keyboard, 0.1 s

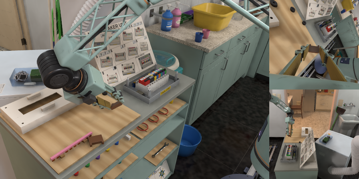R -55 580 783, 45 71 54, 83 -56 3, 50. Base. Camera 1511, 3 55 83, 100 -6 0

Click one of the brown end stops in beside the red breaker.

> d7 w11 k4 q6 l5 x10
